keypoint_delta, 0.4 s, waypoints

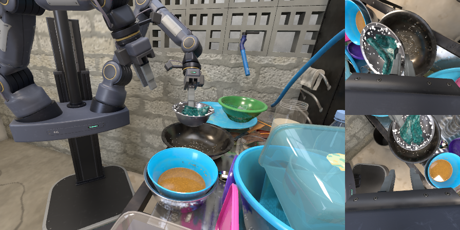R -65 102 495, 33 91 24, 59 0 -81, 34. L 72 201 597, 0 88 -47, 0 47 88, 6. Camera 1108, 1 37 93, 100 -3 0

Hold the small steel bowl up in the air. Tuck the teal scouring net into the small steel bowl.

R476481482500500500500500501 L591517490523496496531502509
